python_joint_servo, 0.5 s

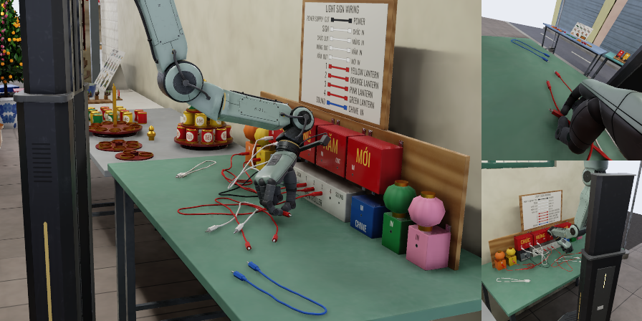R joints -18 10 67 -26 -106 161, 448 -5 21, 16 -18 -97, -75 -66 0, 0, tips 21 48 127, 24 71 130, 8 54 76, -13 52 68. Torso joints 834. Base. Camera 313 -1598 546, 1 97 -23, 100 -1 2
arm.servo_j([-0.311, 0.175, 1.162, -0.450, -1.855, 2.803])
arm.gripper.move(0.000)
arm.move_thumb(0.021, 0.048, 0.127)
arm.move_index(0.024, 0.071, 0.130)
arm.move_middle(0.008, 0.054, 0.076)
arm.move_ring(-0.013, 0.052, 0.068)
torso.move(0.834)
base.move(0.000, 0.000, 0.000)

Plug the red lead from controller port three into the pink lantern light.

arm.servo_j([-0.189, 0.133, 1.262, -0.557, -1.743, 2.524])
arm.move_thumb(0.026, 0.067, 0.116)
arm.move_index(0.028, 0.052, 0.119)
arm.move_middle(0.008, 0.053, 0.076)
